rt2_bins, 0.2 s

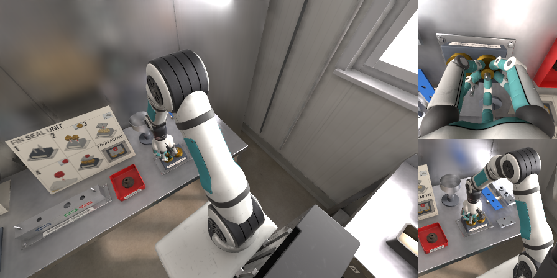R 537 -13 78, 0 0 -100, 82 57 0, 26, tips 0 -21 146, 19 -6 146, 12 17 146, -11 17 146, -19 -6 146. Camera 2 139 831, 49 -40 -77, -63 -78 0

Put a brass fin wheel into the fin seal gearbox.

0 128 128 129 128 128 128 184 128 124 128 132 127 128 130 131 128 125 132 128 123 127 128
